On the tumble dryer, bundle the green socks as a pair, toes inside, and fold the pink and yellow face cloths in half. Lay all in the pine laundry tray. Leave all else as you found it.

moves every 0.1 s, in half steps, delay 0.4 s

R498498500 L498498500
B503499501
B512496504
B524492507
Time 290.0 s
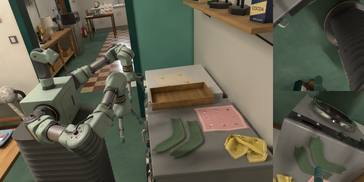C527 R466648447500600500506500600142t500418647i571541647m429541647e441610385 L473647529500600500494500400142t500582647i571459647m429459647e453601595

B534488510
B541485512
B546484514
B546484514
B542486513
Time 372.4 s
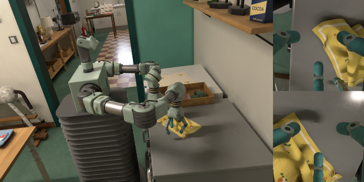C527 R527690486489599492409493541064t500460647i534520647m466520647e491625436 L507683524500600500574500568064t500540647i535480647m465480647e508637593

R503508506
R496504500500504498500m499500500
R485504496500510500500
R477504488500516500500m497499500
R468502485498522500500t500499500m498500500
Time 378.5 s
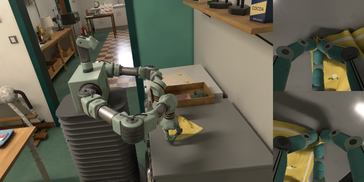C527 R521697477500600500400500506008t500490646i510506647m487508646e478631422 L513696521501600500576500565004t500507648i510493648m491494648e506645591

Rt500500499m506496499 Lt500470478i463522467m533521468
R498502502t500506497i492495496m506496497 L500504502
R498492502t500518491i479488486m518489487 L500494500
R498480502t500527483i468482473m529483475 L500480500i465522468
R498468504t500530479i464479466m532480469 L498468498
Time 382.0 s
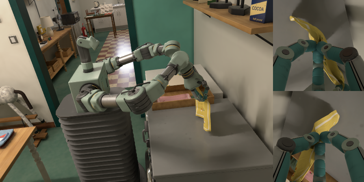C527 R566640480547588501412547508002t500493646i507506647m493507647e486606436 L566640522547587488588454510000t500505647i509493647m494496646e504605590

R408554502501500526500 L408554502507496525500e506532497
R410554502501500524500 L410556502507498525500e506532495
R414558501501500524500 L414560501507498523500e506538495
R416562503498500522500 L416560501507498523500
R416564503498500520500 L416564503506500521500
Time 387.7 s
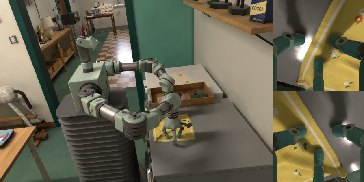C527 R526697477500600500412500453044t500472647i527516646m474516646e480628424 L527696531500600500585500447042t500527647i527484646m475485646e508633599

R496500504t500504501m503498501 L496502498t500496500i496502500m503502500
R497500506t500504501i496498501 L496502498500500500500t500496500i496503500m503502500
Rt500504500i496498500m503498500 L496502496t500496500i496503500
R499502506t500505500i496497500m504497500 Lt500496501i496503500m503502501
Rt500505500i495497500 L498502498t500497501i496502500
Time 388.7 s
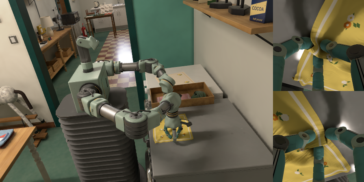C527 R526697479501600500412501453018t500487646i517510647m484510646e481629425 L527697529500600500585500447016t500512646i516491647m485490646e508633597

R496502504t500505500i495497500m504497500 Lt500496500i496503500m503503500
Rt500505500i495497500m504497500 L496502500t500501500i495504500m504503500
Rt500505500i494497499m504497500 Li494504499m505504500
Rt500501499i493496499m505496499 Lt500500499i493505498m505504499
R498502502i494497498m502498499 L498502500i492504498
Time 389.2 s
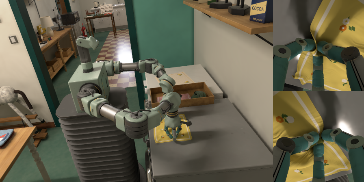C527 R526697480501600500412501453007t500493647i512507647m488507647e482629426 L527696529500600500585500447006t500506647i512492647m489493647e508633596

R498492502t500514492i483490489m515490490 L500492500t500497498i495503497
R498480504t500525485i472484478m527484479 L500480500t500486493i483510489m516510490
R498468504t500532478i464479467m535480468 L498468498t500476485i471517476m528516477
R494460505i466479467 L496460500t500470478i464521466m535520467
R494462505i469483471 L494464501t500471479i465521467
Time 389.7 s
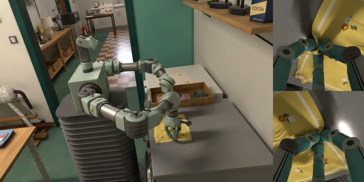C527 R526696480501600500412501453004t500493648i510506649m489506648e482628426 L527696528500600500585500447005t500509648i510494648m491494648e508633596

R496468502 L496470500
R498482502 L498480500m534521468
hold
Ri468482470
R498496502
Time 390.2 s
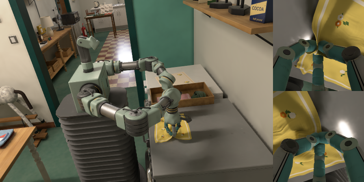C527 R526690481500600500412500453000t500497647i506502646m491508647e482625426 L527690528500600500585500447002t500507647i508494648m492494647e508629596

hold
hold
hold
R495468507500504500500 L503468506500504500500
R491438511500508500500 L509440509500508500500
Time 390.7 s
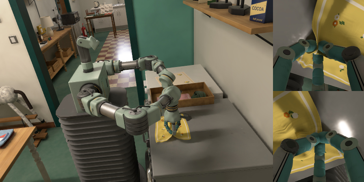C527 R526688481500600500412500453000t500496647i506503646m491508647e482624426 L527688528500600500585500447002t500507647i508494648m492494647e508627596

R488414523500514500500 L522414516500514498500
R483412534500520500500 L528414521500520500500e494444503
R484428540500530500500 L533428525500528500500e494454503
R484448540500538500500 L533448525502536500500
R485464544500542500500 L535464524504542498500
R483470548500542500500 L539470526504544498500
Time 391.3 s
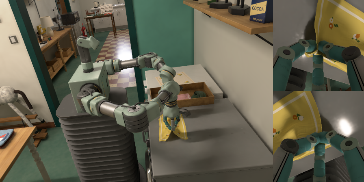C527 R525680482500600500410500457000t500496647i506503646m491508647e482620426 L529680529500600500582500443002t500507647i508494648m492494647e508621596

R482476554500542500500 L543476528504544498500
R482478560500544502500 L543480530504544498500
R483484564500544502500 L543482528504544498500
R485486564500544500500e533496545 L539486524504544496500
R487490564500544500500 L538490520504544496500
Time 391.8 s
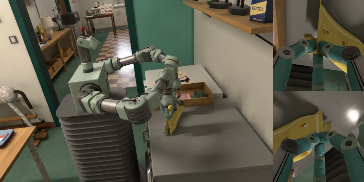C527 R522668491501600500401501484000t500496647i506503646m491508647e485615431 L537668534501600502564501423002t500507647i508494647m492494647e506611597

R489492564500544500500 L534494518504544496500
R489496566500544500500 L534496517504544496500
R491500567500544500500 L532500515502544496500
R491502569502544500500 L532500513502544496500
R493502567502544500500 L530502513502544496500
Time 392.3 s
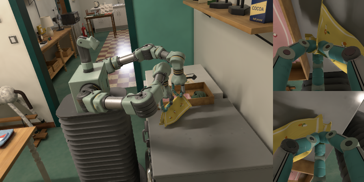C527 R518665505500600500402500519000t500496647i506503646m491508647e492613441 L548665540504600504533502406002t500507647i508494647m492494647e505607596

R493502567500544500500 L527504511504544498500
R495504569500544500500 L525504511502544498500
R498506577500544500500 L525506511502544498500
R502510580500544500500 L524508514500544496500
R504512580500544500500 L522512514500544496500
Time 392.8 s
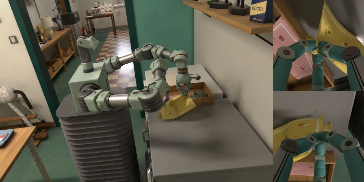C527 R517665520500600500414500551000t500496647i506503646m492508647e499616453 L556665543508600504499504400002t500507647i508494647m492494647e505607595

R504514578500542498500 L518514518500542498500
R504516578500536498500 L515516525500534498500
R504522578498526498500 L510520535498526500500
R502528580496516500500 L505528552494516503500
R501534582494506501500 L503534568492508505500
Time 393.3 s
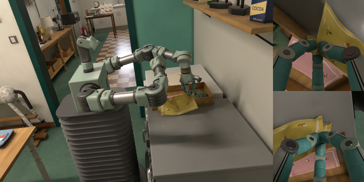C527 R517667537500600500437500578000t500496647i506503646m492509647e506619469 L562667545511599502465505406002t500507647i508494647m493494647e506609595

R501536580492502499500 L502538576492502505500
R500536576492500499500 L500536576490500505500
R500534572490500499500 L498534573490500505500
R499532568490500499500 L497532571488500505500
R499532566490500499500 L499532566488500505500
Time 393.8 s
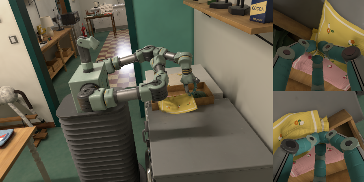C527 R518673555500600497453502588000t500496647i506503646m492509647e509623488 L565673554510599497448503415001t500507647i508494647m493494647e506613604

R499530564490500499500 L499530566488500505500
R499528562490498499500 L499528562490500505500
R500526558492500499500 L498526559490500505500
R500524552492500499500 L500524554492500505500
R499522548492500501500 L499522550492500503500
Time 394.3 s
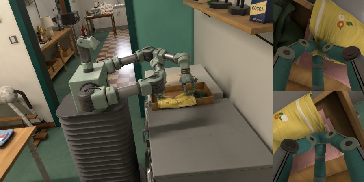C527 R518682572500599489453510588000t500496647i506503646m492509647e507625509 L565682571506599489448493415001t500507647i508494647m493494647e505619620

R498518540 L498518542494502503500
R497514532496500498500 L497514532494502503500
R498508518498500498500e484518536 L498506518e502512500
Le500514500
hold
